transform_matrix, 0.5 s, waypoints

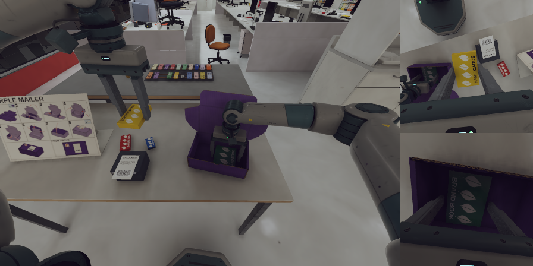R 571 -57 809, 0 0 -100, 11 99 0, 114. L 442 230 1133, 0 0 -100, 1 100 0, 57. Base. Head 7 44. Camera 137 11 1382, 71 9 -70, 12 -99 0
right matrix: -0.993 0.114 -0.004 0.571 0.114 0.993 -0.004 -0.057 0.004 -0.005 -1.000 0.809; gripper: 0.114
left matrix: -1.000 0.006 0.001 0.442 0.006 1.000 -0.001 0.230 -0.001 -0.001 -1.000 1.133; gripper: 0.057
base: 0.000 0.000 0.000
head: 0.123 0.774

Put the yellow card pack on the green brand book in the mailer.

right matrix: -0.993 0.115 0.001 0.563 0.115 0.993 -0.002 -0.094 -0.002 -0.002 -1.000 0.947
left matrix: -0.999 0.032 0.001 0.467 0.032 0.999 -0.003 0.197 -0.001 -0.003 -1.000 1.103; gripper: 0.048
head: 0.126 0.775
